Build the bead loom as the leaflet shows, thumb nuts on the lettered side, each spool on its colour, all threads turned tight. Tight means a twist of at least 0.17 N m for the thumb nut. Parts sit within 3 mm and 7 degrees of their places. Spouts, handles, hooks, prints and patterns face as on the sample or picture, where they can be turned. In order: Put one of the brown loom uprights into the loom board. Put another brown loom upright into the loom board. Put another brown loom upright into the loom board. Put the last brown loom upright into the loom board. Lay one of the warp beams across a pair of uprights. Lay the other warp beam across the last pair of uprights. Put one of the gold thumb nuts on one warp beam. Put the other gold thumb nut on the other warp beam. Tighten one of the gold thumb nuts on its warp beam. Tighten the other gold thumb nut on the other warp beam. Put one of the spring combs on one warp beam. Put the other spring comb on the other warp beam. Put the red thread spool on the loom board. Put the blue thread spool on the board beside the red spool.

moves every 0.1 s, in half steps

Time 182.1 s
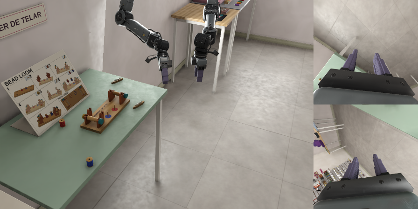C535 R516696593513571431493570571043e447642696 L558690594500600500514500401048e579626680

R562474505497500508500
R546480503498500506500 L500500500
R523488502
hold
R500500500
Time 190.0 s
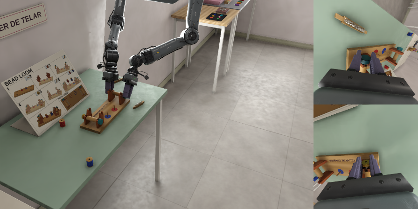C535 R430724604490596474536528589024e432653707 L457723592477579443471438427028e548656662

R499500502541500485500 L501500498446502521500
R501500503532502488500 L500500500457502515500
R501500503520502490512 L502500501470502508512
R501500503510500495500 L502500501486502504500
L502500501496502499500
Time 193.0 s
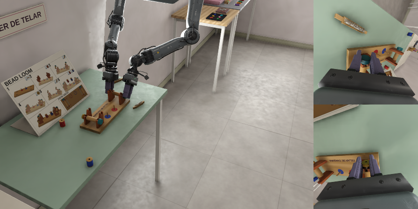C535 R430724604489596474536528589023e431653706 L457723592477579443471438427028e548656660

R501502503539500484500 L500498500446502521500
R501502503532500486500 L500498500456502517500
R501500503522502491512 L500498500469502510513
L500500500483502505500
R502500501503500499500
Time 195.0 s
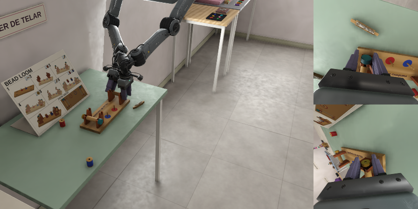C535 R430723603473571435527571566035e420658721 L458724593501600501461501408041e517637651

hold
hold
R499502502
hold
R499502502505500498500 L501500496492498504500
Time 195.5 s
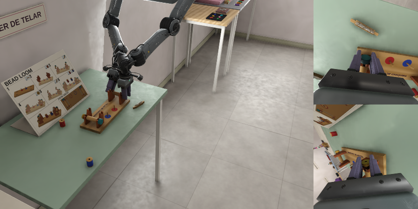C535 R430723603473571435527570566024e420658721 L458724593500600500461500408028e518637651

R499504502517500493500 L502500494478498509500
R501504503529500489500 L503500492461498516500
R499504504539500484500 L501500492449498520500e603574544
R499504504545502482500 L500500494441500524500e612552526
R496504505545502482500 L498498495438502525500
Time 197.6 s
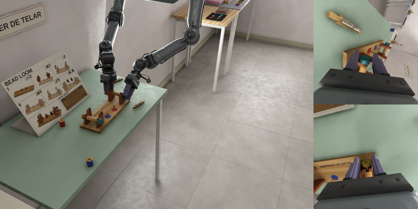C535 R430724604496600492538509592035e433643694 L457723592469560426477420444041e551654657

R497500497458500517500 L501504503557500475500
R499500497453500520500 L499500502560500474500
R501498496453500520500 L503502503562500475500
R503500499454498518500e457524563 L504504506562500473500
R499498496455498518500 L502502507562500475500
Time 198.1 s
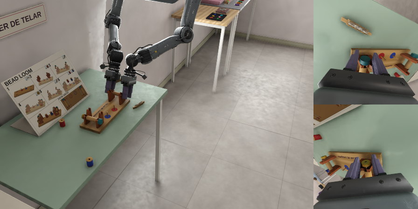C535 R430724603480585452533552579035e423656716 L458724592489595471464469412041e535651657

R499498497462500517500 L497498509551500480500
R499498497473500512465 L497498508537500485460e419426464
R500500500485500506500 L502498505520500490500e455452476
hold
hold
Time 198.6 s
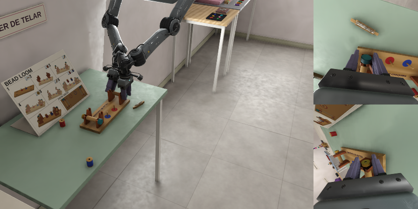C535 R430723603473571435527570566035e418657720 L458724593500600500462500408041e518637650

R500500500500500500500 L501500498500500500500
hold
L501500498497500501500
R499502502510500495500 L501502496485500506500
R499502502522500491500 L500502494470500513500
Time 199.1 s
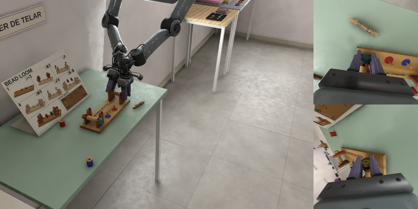C535 R430723603474573437528568568024e419657720 L457724593499600496461496408028e520640652

R499502502534500487500 L503500491455498518500
R499502504542500483500 L501498490443498523500
R499502504546500482500 L500498494438500525500
R496504505546502482500 L499498496438502525500
R496502505546502482500 L499500497439504523500e567498485
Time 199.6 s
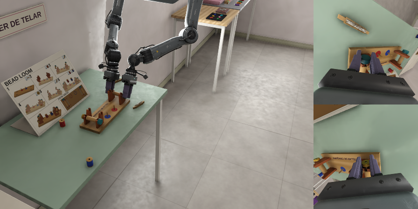C535 R431724604488595470536532587024e428653708 L457723592479582447470443423029e548653657

R496502505544500483500 L500500500441504524500
R499502504537500485500 L502498501451502519500
R501502504527502488512 L502498501464502513512
R501500504517502493500 L502500501478502507500
R501500504507500498500 L502500501491502501500
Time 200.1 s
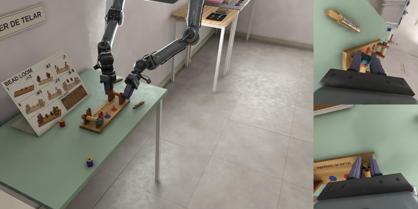C535 R431724604500600500538500592024e433637688 L457723592467551421481414452031e549653657

L502500501496502499500
R500500500497500501500 L500500500501500498500
R497500497488500504500 L500502500515500494500
R497500497478500509500 L499502502530500487500
R499502497468502514500 L501504503545500480500
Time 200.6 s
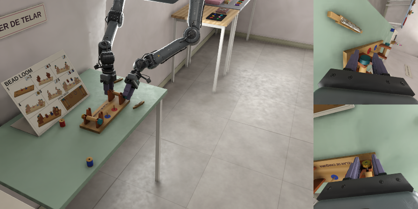C535 R430724604496600492538509592036e432644695 L457723592470561426477420444041e551653655

R499500496458500517500 L501504504557500477500
R499500497455500518500 L501502503562500475500
R501498498453500520500 L502502505562500473500
R499498496453500520500e452522564 L502502505562500473500
R499498497455498518500 L502502507560500474500
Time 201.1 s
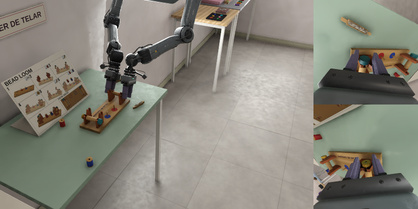C535 R430724603479585452533552579036e421656715 L458724592489595471464469412041e536651656

R501498498463498515500 L499500510551502480500e392428469
R499498497471500511464 L497498509539502486460e417424465
L500500506520500490500
R500500500495500502500 L502500501506500496500
hold
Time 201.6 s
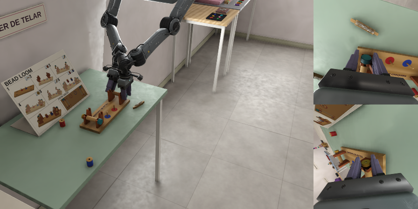C535 R430723603473571435527571566024e417656720 L458724593500600500461500408038e517636650

hold
hold
R500502500503500499500 L501500498497500501500
R500502500512500496500 L501502496485498506500
R499502502522500491500 L502502494471498511500
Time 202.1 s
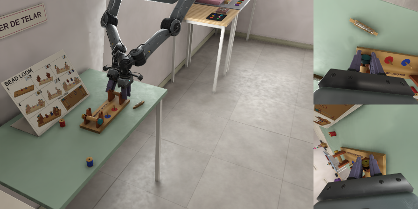C535 R430723603474573437528568568023e417656719 L457724593499600495462495408028e520640651

R499504502532500486500 L503500492455500518500
R499504504539502484500 L501498492446500521500
R497502503544502483500 L500498494441500524500
R497502503546502482500 L499498496440502526500
R497502503546502482500 L499498497440502526500
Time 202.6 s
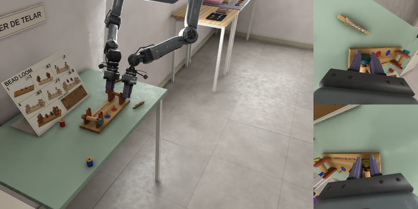C535 R431724604487594469536533587023e427653708 L457723592479583448469444423028e548653656

R496502505544500483500 L499498497441502524500
R499502504537500485500 L500498500449502520500
R501502504527502488512 L503498499461502514513
R501502504517502493500 L502498501477502507500
L502500501489502501500
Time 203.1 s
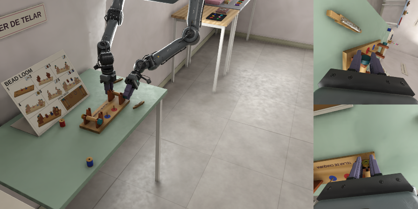C535 R431724604500600500538501593023e433637688 L457723592467551421481414452028e549652655

hold
hold
R499498496490500503500 L500500500513500494500
R498498495478500509500 L500502500529500489500
R496502499468500514500 L499504502545500482500
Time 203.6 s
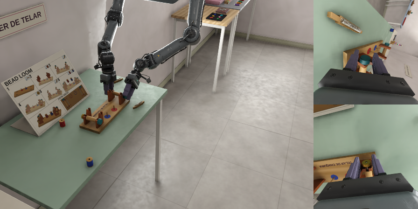C535 R430724604496600492538509592035e432643694 L457723592469560426477420445041e551652654

R499500497460500518500 L501504504555500477500
R499498496455500520500 L501500503560500474500
R501498496454500518500 L503502503562500473500
R501500498454498518500 L502504505564500474500
R499500497454498518500e455512550 L502502507562500475500e377452489
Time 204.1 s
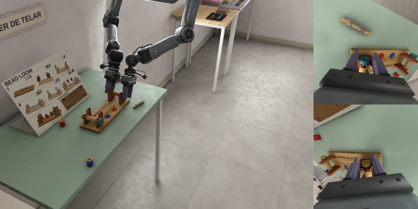C535 R430724603480586453533551580035e420655714 L458724592489595470464468412041e536650655

R501498498461500516500 L499500510552500478500
R500498500470500513465 L498500512539502484460
R499498497483500507500 L498498506522502491500
hold
hold
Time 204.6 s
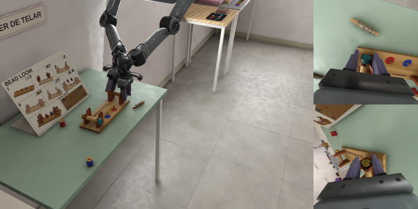C535 R430723603473571435527571565035e415655719 L457724593500600500461500408040e517635649

R499502502 L503500499
hold
hold
hold
hold
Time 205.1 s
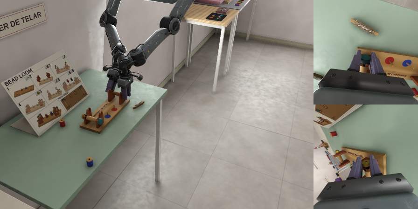C535 R430723603473571435527571565024e415655719 L458724593501600500461500408028e517635649

hold
R499502502502500501500
R501502503510500497500 L501500496487498506500
R501502503522500493500 L501500492473498512500
R501504503534500487500 L503500492455498518500
R499504504542500483500 L501500490443498523500
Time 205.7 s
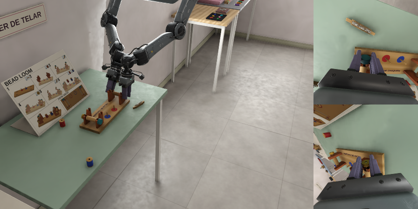C535 R430723603478581446531558575023e418655716 L457723592492598480462479410029e530647654

R498504506545500482500 L499500496440500526500
R496504505546502482500 L499498497440502526500
R496504505546502482500 L500498500438502525500
R496504505546500484500 L500500500441502524500
R498502506539500486500 L502500501449504520500
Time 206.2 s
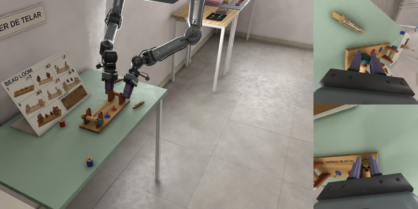C535 R431724604494599486537515591023e430646697 L457723592472567431476426437029e551651653

R501502504530500487512 L502498501459504515512
R501502504517500493500 L502498501477502507500
hold
hold
L501502504498500499500
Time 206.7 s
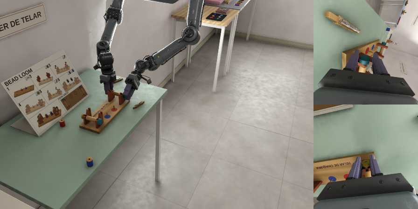C535 R431724605500600500538500593033e432635687 L457722591467551420481414453041e549651653

R500500500500500500500
R501498498
hold
hold
hold
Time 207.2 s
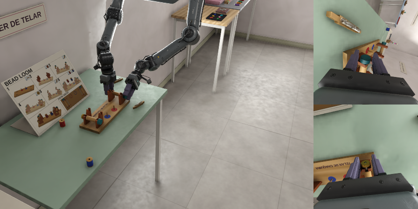C535 R431724605500600500538500593035e432635687 L457723592467550420481413454041e549651654

R499500497490500505500 L500502500515500494500
R497500497478500509500 L500504500532500488500
R498502499466500513500 L501504503547500480500
R499500497458500517500 L501504504557500475500
R501500498455500518500 L502500501560500474500
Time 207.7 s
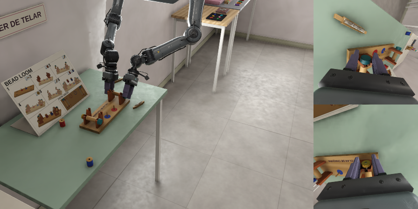C535 R430724604488595472536530588035e427649703 L457723592478581445469441426041e551651653

R499498497453500520500 L504500501562500473500
R501500498453500520500 L504502506562500473500
R501500498455500518500 L502502507562500475500
R501498498461498514500e471504528 L499502510551502480500e389426472
R499498497471498511465 L497498509539502486460e414426472
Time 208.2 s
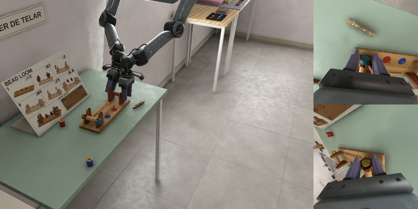C535 R431723603475574438528567569035e415654717 L458724592498600494462494408041e524641651

R500502500485500506500 L501500509520500490500
R498500499 L499498502506500496500
hold
hold
hold
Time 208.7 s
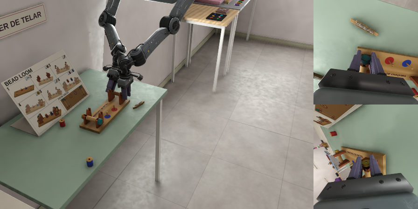C535 R430723603473571435527570566024e414654718 L458723593501600500461500408028e517635648

L503502499497500501500
R502502501510500495500 L503502497485500506500
R502502501522500491500 L502502494471498511500
R501504503534500487500 L503502492455498518500
R499504504542502483500 L501500492443500523500
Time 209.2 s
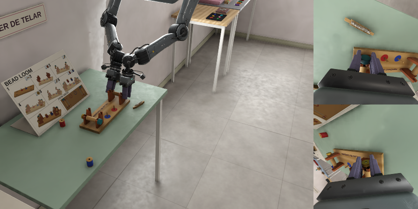C535 R431723603480584450532553578024e417654716 L457723592490596474464472411029e530647654

R499504504545502482500 L500498494438502525500
R496504505544500483500 L499498497440502526500
R496504505546500484500 L500498500440502526500
R496502505546502484500 L500498500441504524500
R499502504537502485500 L503498499451504519500
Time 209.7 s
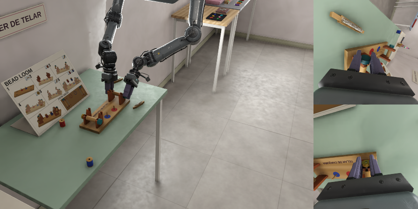C535 R431724604496599490537511592024e430644696 L457723592470563428477422442029e551650652

R501502504527502488512 L503498499461502514512
R501502504515500493500 L504500501477502507500
R499502502507500498500 L504500501
R499502502
R501498496497500501500 L502502501501500496500
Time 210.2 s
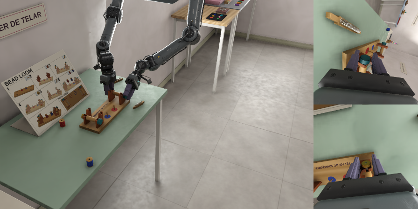C535 R431724604500600501538499593036e432633685 L457723591467551420480414453041e549651653

R498500499488500504500 L499502502513500494500
R495500496478502509500 L497502503529500489500
R496500499468500514500 L499504502545500482500
R499498496458500517500 L502504501555500477500
R501500498455500518500 L501502503560500474500
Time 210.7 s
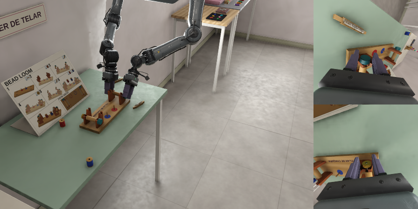C535 R430724604490597477537525589036e427649702 L457723592475576440471435430041e551651652

R499500497454500518500 L502502505560500474500
R499500497454500518500 L502502505562500475500
R501500498455498518500 L502502505560500474500
R501498496462498517500 L499500508552502478500
R499498497470500513464 L499498510542502483460e406420467
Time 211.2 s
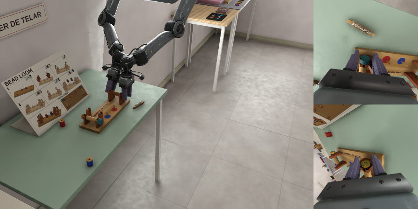C535 R431724603476577441529564571036e414653716 L458724592496599489462488408041e524641650

R501498498483500507500 L501500509525500490500
R499500502493500502500 L500500506
L502500501
L500502500500500500500
hold
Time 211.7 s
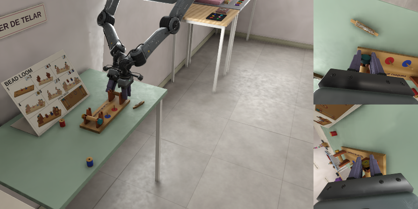C535 R430723603473571434527571565024e412653717 L458724593500600500461500408028e517634648

R500502500502500501500 L501500498
R500502500510500497500 L501500496488500504500
R500502500520500492500 L500500494473498512500
R501504503532500488500 L503500491456498517500
R501504503541502485500 L501500490444500521500
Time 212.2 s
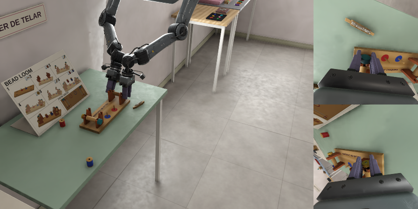C535 R431723603479583449531555577023e415653715 L458723592491597476463474411029e530646653

R499502504546502482500 L500498494440500526500
R497502503546500482500 L499498497440502526500
R496502505545500482500 L499500497440502526500
R497502503545502482500 L500500500441504524500
R501502504539500486500 L503498499449504520500
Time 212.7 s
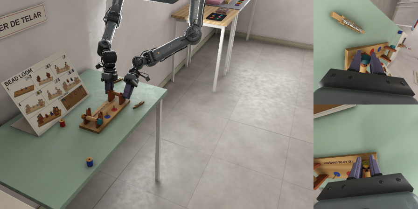C535 R431724604495599489538512592023e428644696 L457723592471564429476424440029e552650651

R501502503529500489512 L503498499459502515512
R501500503517500493500 L502498501474502508500
R501500503508500496500 L502500501489502502500
hold
hold
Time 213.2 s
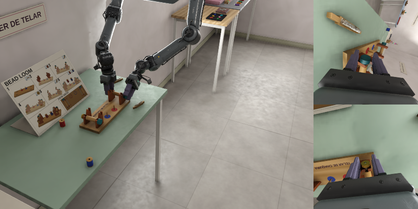C535 R431724605500600501538499593035e431632685 L457723592467550420481414453041e549650652

R497500497490502505500 L500500500511500493500
R497500497480502510500 L500502500525500488500
R496502499470500513500 L501504503542500483500
R497500497461500516500 L501504503552500478500
R499500497455500518500 L500500500557500475500
